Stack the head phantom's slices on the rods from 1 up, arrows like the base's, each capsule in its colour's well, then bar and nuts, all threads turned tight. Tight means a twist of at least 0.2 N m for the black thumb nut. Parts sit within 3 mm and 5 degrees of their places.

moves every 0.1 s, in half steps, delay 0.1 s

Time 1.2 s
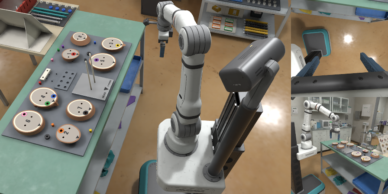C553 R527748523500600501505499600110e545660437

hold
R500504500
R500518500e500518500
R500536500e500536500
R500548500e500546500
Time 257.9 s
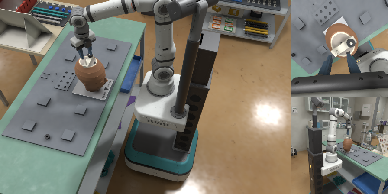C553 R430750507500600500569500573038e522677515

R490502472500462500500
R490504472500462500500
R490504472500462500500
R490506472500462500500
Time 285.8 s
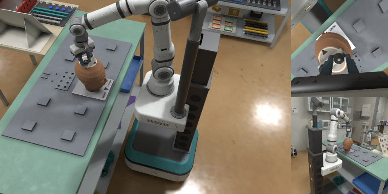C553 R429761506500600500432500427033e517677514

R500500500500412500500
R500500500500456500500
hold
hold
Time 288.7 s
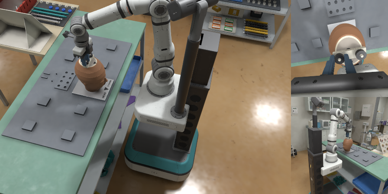C553 R429761506500600500544500590024e518677514

R498500501502612499500
R498500501502612499500
R498500501502614499500
R498500501502614499500
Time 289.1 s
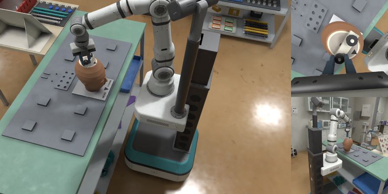C553 R429761506500600499596500527024e518677514

R498500501502612499500
R498500501502612499500
R498500501502614499500
R498500501502614499500
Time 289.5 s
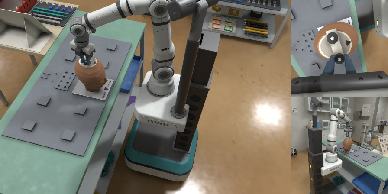C553 R429761506500600499585499447024e518677514

R498500501502612499500
R498500501502588499500
R498500501503544501500
hold
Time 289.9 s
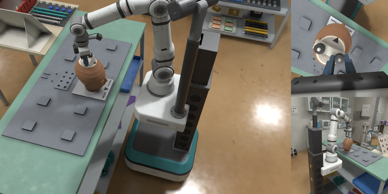C553 R429761506500600499530499405024e517677514

hold
R498500501500500500510
R498500501500500500509
hold
R500500500
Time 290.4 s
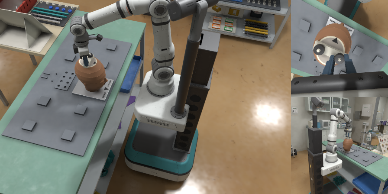C553 R429761506500600499529499404029e517677514

R502500499500492500500
R500500500500454500500
R500500500500412500500
R500500500500390500500
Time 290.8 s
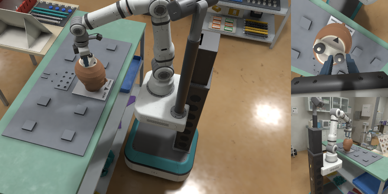C553 R429761506500600500542499409033e517677514

R500500500500388500500
R500498500498388501500
R500498500498386501500
R500500500500386500500
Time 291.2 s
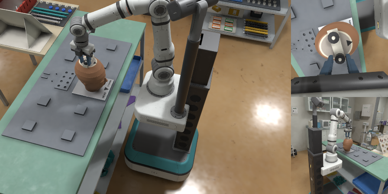C553 R429761506500600500595500468033e517677514

R500500500500388500500
R500500500499388498500
R503500501499388498500
R500500500498386501500
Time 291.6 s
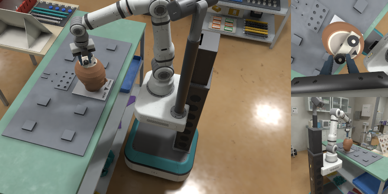C553 R429761506500600500587500549033e517677514

R500500500498386501500
R500500500500388500500
R500500500500388500500
R500500500500388500500
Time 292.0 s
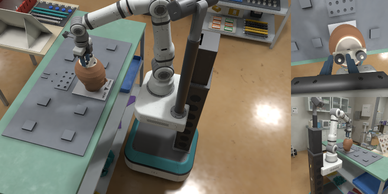C553 R429761506500600500522500598033e518677514

R500498500500386500500
R500500500499386498500
R500500500499388498500
R500500500498388501500
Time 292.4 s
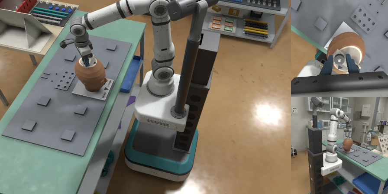C553 R429761506500600500442500582033e517677514

R500498500498386501500
R500500500500386500500
R500500500500388500500
R500500500498388501500
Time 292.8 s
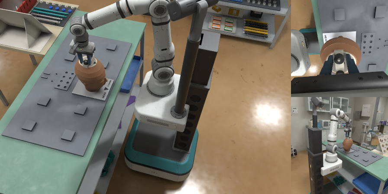C553 R429761506500600500401500512033e517677514

R500498500498388501500
R500500500500388500500
R500500500500386500500
R502500499500386500500
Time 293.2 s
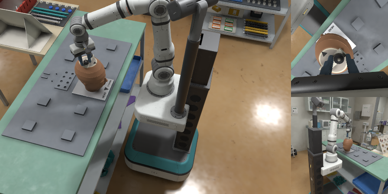C553 R429761506500600500424500435033e517677514

R500500500498396501500
R500500500498434501500
R501500502500474500500
hold
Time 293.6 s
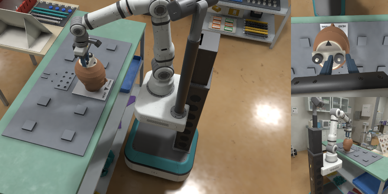C553 R429761506500600500484500401033e518677514

R500498500500502500476
hold
R500500500
hold
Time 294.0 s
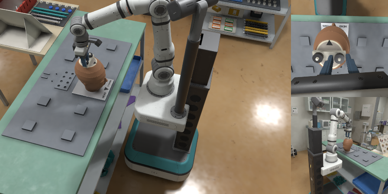C553 R429761506500600500486500401031e518677514

hold
hold
R500500500500506500500
R500500500500546500500
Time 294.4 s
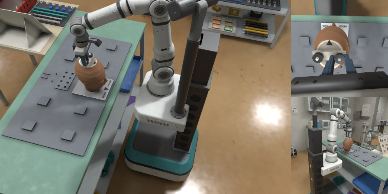C553 R429761506500600500485500401026e518677514

R500500500500588500500
R500500500502608499500
R499500498502612499500
R499500498502614499500
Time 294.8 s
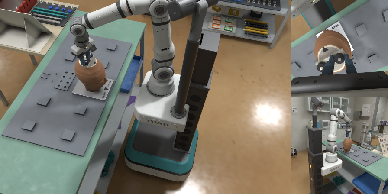C553 R429761506500600500430500429026e518677514

R499500498502614499500
R499500498500612500500
R499500498500612500500
R499500498500612500500
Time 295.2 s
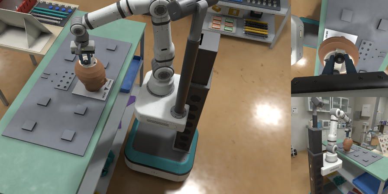C553 R429761506500600500400500505026e518677514

R497500497502612499500
R497500497502614499500
R497500497500614500500
R497500499501612502500
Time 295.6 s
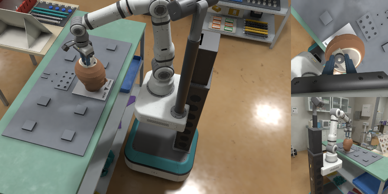C553 R429761506501600500437500577026e517677514

R496500500501612502500
R496500500501614502500
R496500500503614501500
R496500500503612501500
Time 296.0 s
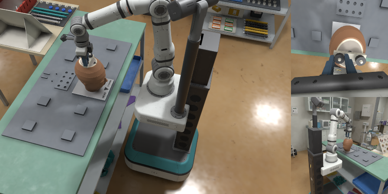C553 R429761506501600499515501599026e517677514

R496500500503612501500
R496500501501614502500
R496500501503614501500
R496500501503612501500
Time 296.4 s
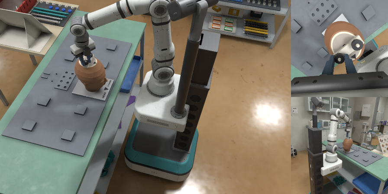C553 R429761506500600499583500555026e518677514

R496500501503612501500
R498500501502612499500
R498500501502612499500
R498500501502614499500
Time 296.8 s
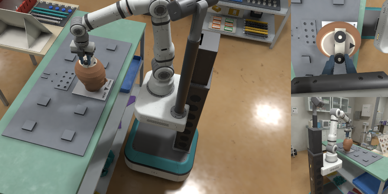C553 R429761506500600500597500476026e517677514

R498500501502614499500
R498500501501612502500
R498500501501604502500
R500500500500568500500
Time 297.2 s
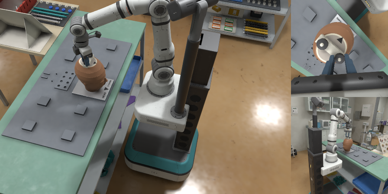C553 R429761506500600499548499412026e517677514

hold
R500500500502504499500
hold
hold
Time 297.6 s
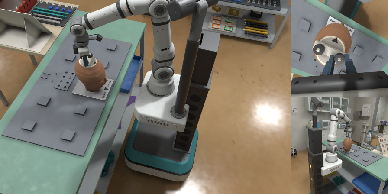C553 R429761506500600500529500404026e517677514

R500500500500500500510
R500500500500500500507
hold
hold
R500500500500492500500
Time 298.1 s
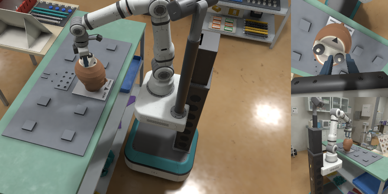C553 R429761506500600500529500404033e517677514

R500500500500456500500
R500500500500418500500
R500500500498400501500
R500500500498396501500
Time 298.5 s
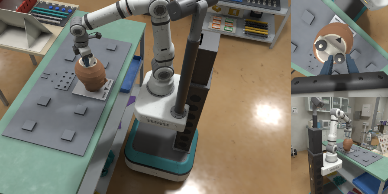C553 R429762506500600500557500418033e517677514

R500500500500396500500
R500500500500396500500
R500500500500396500500
R501498502498396501500
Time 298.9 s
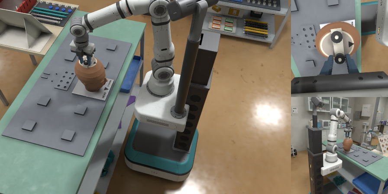C553 R429762506500600500598500481033e517677514

R500498500497396499500
R500500500499394498500
R500502500500394500500
R502500499500396500500
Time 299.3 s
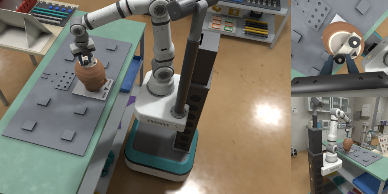C553 R429761506500600500584500555033e517677514

R500498500500396500500
R500500500498396501500
R500500500498396501500
R500498500500396500500
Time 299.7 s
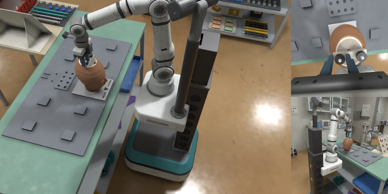C553 R429762506500600500521500598033e517677514

R500500500500396500500
R500500500500396500500
R501500502500396500500
R500500500500394500500
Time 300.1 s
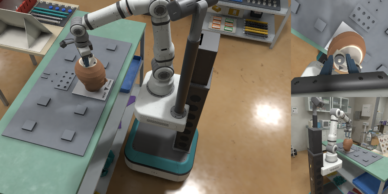C553 R429762506500600500447500585033e518677514

R500500500499394498500
R500500500499402498500
R500500500500440500500
R500500500500478500500
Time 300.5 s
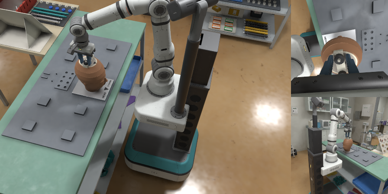C553 R429762506501600500403501525033e517677514

hold
R500498500500500500476
hold
hold
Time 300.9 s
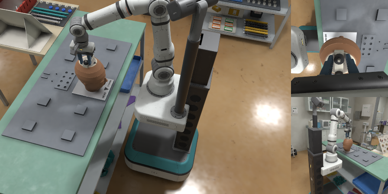C553 R429762506501600500401501515033e517677514

hold
hold
hold
R498500501500508500500
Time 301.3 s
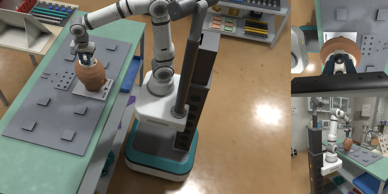C553 R429761506501600500401501516025e517677514

R498500501501544502500
R498500501501584502500
R498500501500604500500
R498502501500606500500
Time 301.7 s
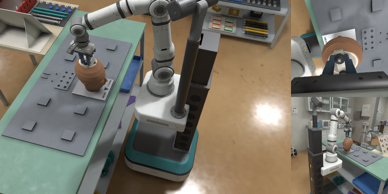C553 R429761506500600500411500545025e517677514

R498500501500592500500
R498500501502576499500
R498500501502568499500
R498500501501566502500
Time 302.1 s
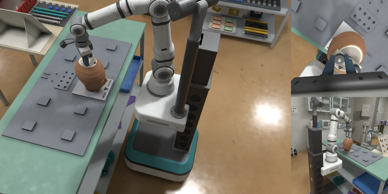C553 R429761506501600500459501591025e517677514

R498500501501566502500
R498500501502566499500
R498500501502566499500
R498500501503568501500
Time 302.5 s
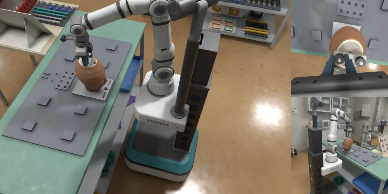C553 R429761506501600500507500600025e517677514

R498500501501568502500
R500500500500564500500
R500500500500548500500
R499500498500532500500
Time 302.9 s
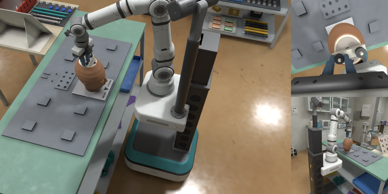C553 R429761506500600500553500585025e517677514

R499500498500526500500
R499500498500524500500
R499500498500524500500
R500500500500492500500
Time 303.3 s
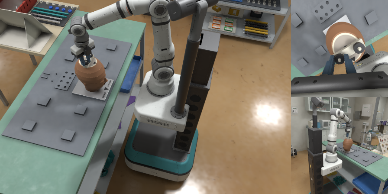C553 R429761506500600500569500572025e517677514

hold
hold
hold
hold
R500500500500508500500
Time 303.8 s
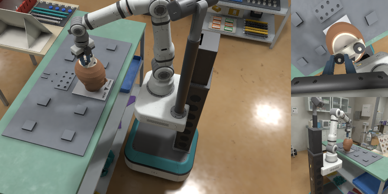C553 R429761506500600500567500575024e517677514

R500500500500518500500
R500500500500524500500
R500500500500526500500
R500500500500520500500
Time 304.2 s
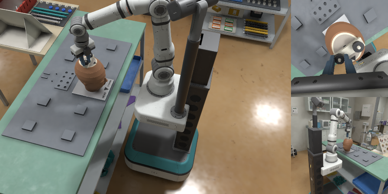C553 R429761506500600500574500568024e518677514

R500500500500512500500
R500500500500510500500
R500500500500510500500
R500500500500510500500
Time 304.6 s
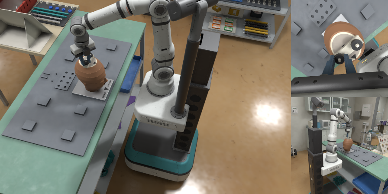C553 R429761506500600499580500560024e518677514

R500500500500510500500
R500500500500510500500
R500500500500510500500
R500500500500510500500
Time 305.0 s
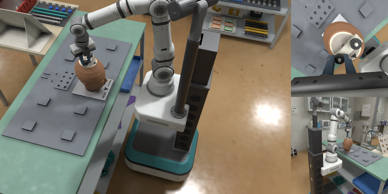C553 R429761506500600499583500555024e518677514

R500500500500510500500
R500500500500510500500
R500500500500510500500
R500500500500510500500
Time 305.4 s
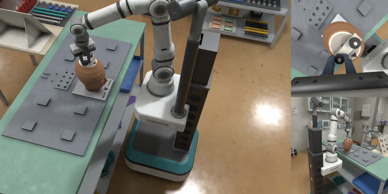C553 R429761506500600499586500550024e518677514

R500500500500498500500
R500500500500494500500
hold
hold
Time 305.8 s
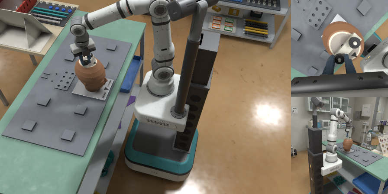C553 R429762506500600499587500549024e518677514

hold
R500500500500498500514
hold
hold
hold
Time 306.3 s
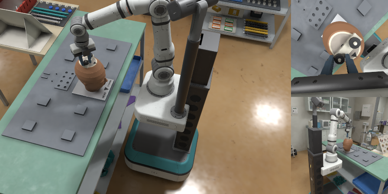C553 R429762506500600499586500550035e518677514

R500492500
R500480500
R506462500500500500540
R515442501500500500540
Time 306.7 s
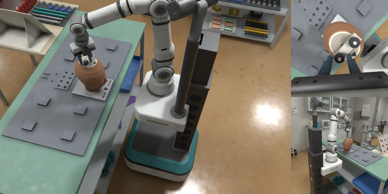C553 R429760506500600499586500550038e518677514

R529430502500500500540
R539428502500500500540
R539440502500500500540
R530460502500500500540
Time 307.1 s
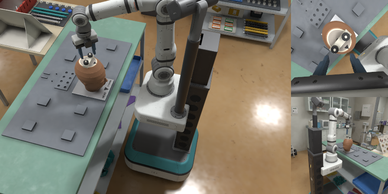C553 R435746506500600499586500550059e526677515

R518478502500500500540
R504492500500500500533
R500498500
hold
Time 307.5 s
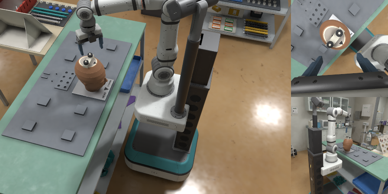C553 R439740507499600499586501550095e531677515

hold
hold
hold
hold
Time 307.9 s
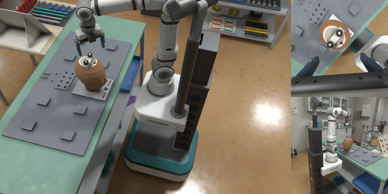C553 R439740507500600499586501550110e531677515

hold
hold
hold
hold
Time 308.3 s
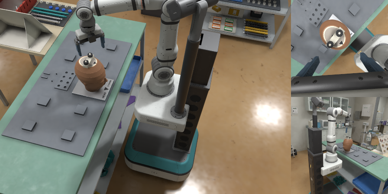C553 R439740507500600499586501550110e531677515

hold
hold
hold
hold
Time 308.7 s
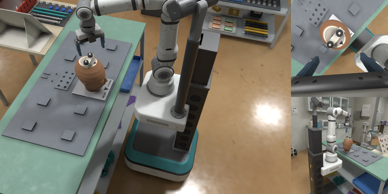C553 R439740507500600499586501550110e531677515

done
